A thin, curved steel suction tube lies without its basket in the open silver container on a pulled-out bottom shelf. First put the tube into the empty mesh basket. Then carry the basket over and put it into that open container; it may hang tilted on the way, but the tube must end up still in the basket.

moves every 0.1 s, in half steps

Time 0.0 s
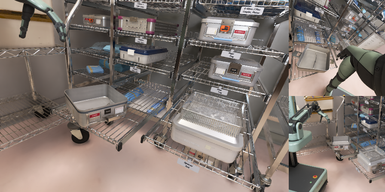C524 R419510386500600500595500530096t515488623i521606624m504606625r487607622e401464351

R503498499
R505504503500504500500t500503501i500497501m500496500r500496500
R511514510500512500500t500507501i500493501m500493500r500493500
R518532518500522500500t500510501i500490501m500490500r500490500
R526548529500532500500t500511500i500490500m500489500r500490500
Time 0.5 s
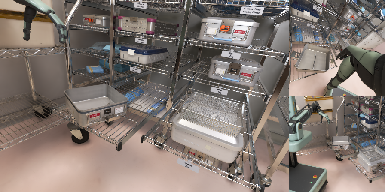C524 R420512387500600500597500525089t515495624i521598626m504599625r488600622e402466353

R531560536500540500500t500510500i500490500m500489500r500489500
R533566541500546500500t500511500i500490500m500489500r500489500
R536570543500548500500t500511500i500489500m500489500r500489500
R536572543500550500500t500511500i500489500m500489500r500489500
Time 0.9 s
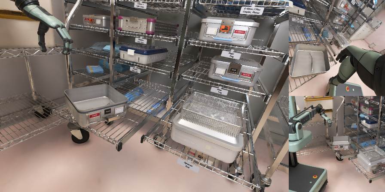C524 R425523394500600500600500501062t515508624i521585626m504585625r488586622e403474365

R538572544502550501500t500511500i500489500m500489500r500489500
R536572543500550500500t500510500i500490500m500490500r500490500
R536572543500550500500t500508500i500495500m500495500r500495500
R536572543500550500500t500502500i500497500m500496500r500497500
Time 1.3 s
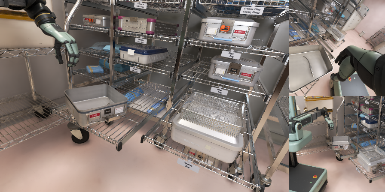C524 R431535401500600500596500473038t515520624i521573626m504573625r488573622e408483380

R536574543500550500500t500498500m500499500
R535574541500548500500t500504499i500495499m500497499
R532576539500548500500t500501500i500499500m500499500r500499500
R529578535500548500500t500504500i500498500m500499500
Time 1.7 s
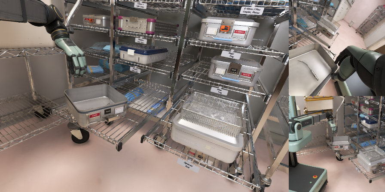C524 R436547408500600500585500448033t515523624i521569625m504571625r488572622e414494394

R528582532500544500500t500500501i500502500m500501500
R527586532500534500500
R524594528500522500500t500499500
R522602527
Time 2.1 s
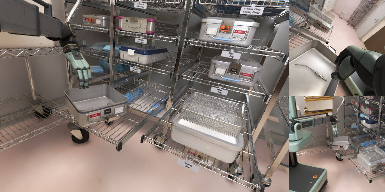C524 R441561413500600500573500431034t515523625i521571625m504572625r488572622e419506405

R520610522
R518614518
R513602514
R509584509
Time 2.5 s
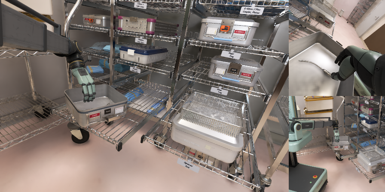C524 R443579417500600500571500430034t515522624i521571625m504572625r488572622e422522409

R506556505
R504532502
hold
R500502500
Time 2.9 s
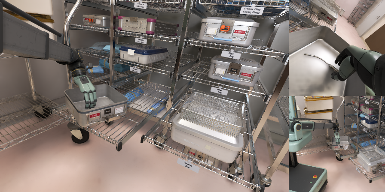C524 R444587417500600500571500430034t515522624i521571625m504572625r488572622e422528410

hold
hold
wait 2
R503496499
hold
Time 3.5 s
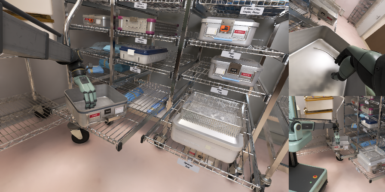C524 R444587417500600500571500430034t515522624i521571625m504572625r488572622e422528410

hold
hold
R512498486499502497500t500502500i500499500m500499500r500498500
R525500472496504495500i500501500m500501500r500497500
R539502455491504491500t500506499i500498500m500499500
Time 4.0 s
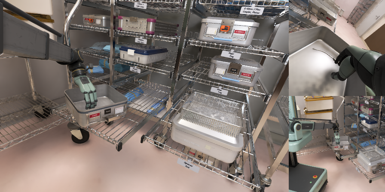C524 R445587416501600499571499429033t515523624i521571625m504571625r488570622e423528409

R547504448489504490500t500501500i500499500
R542512452489504490500i500501500m500501500
R534520464493504492500t500505499i500498500m500499500
R521530477t500500501i500499500
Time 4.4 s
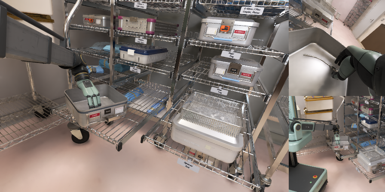C524 R452589408506600494569491428030t515526624i521571625m504572625r488569622e427532405

R511534488t500501500i500501500m500500501
R505526496t500504499i500497500m500499500
Rt500499500i500498500m500498500
Ri500498500
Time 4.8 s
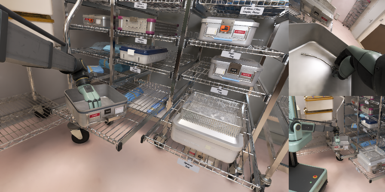C524 R454593407507599493568490428025t515529624i521568625m504570625r488569622e428536404

Rt500499501r500498500
Rt500502500i500496500m500496500r500495500
Rm500495500r500495500
Rt500503500i500496500r500495500
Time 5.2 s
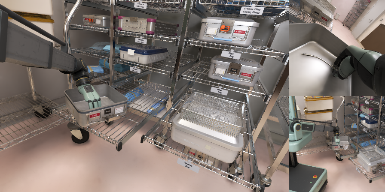C524 R454593407507599493568490428020t515530624i521565625m504565625r488564622e428536404

Ri500496500m500495500r500495500
Ri500496500m500495500r500495500
Rt500503500i500496500m500495500r500495500
Rt500504500i500496500m500495500r500495500
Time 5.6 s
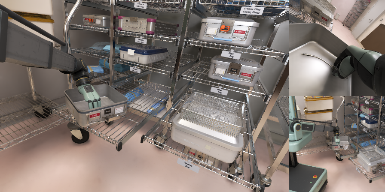C524 R454593407507599493568490428012t515532624i521560625m504559625r488558622e428536404

Ri500496500m500495500r500495500
Rt500502500i500495500m500495500r500495500
Ri500499500m500500499
Rt500508498i500497499m500499499r500498499
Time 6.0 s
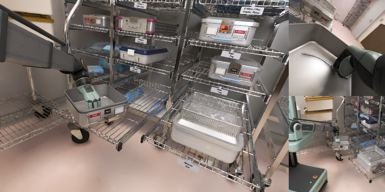C524 R454593407507599493568490428010t515533625i521558626m504557625r487554622e428536404

Rt501514495i500494497m500498498r500498499
Rt501515495i499492497
Ri499491497m500496499
hold
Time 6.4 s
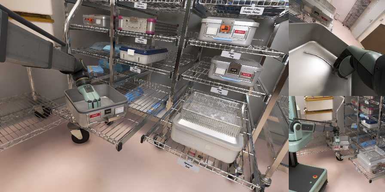C524 R454593407507599493568490428008t516535624i520558626m504556625r487554622e428536404

hold
Rt500514496
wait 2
R501480498
R501458498
R503432499
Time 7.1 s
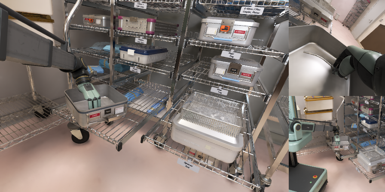C524 R454590407507599493568490428008t516535624i520558626m504556625r487554622e428534404

R504416500
R510400498
R513390497
R513398496
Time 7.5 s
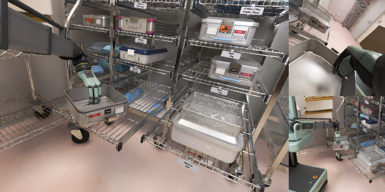C524 R455574407507599493568490428008t516535624i520558626m504556625r487554622e429521403

R513418497
R508450497
hold
hold
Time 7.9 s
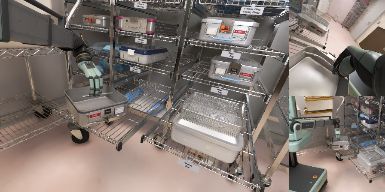C524 R456566406507599493568490428008t516535624i520558626m504556625r487554622e430512403

hold
Rt499514495
hold
R510494498500496500500
R528486494500492500500
